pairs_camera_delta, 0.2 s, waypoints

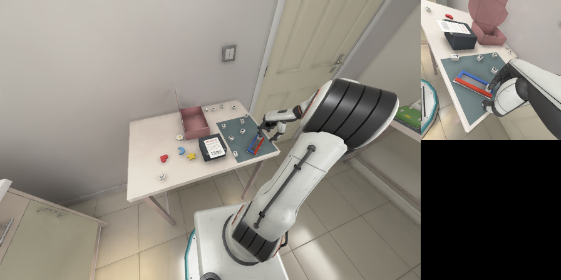R 314 -18 788, -8 72 69, -81 -46 38, 22, tips 21 35 177, 22 96 177, 9 62 105, -14 57 94, -30 56 84. Base. Camera 634, 0 -65 -76

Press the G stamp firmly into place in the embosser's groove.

position x=+1 y=+13 z=+9 rotation rx=-0.1 ry=+0.6 rz=-0.7 grip=+1 thumb thumb_x=+0 thumb_y=+0 thumb_z=+0 index index_x=-1 index_y=+2 index_z=+1 middle middle_x=+0 middle_y=+0 middle_z=+0 ring ring_x=+0 ring_y=+0 ring_z=+0 little little_x=+0 little_y=+0 little_z=-1 | base forward=+0 left=+1 turn_left=+0.0
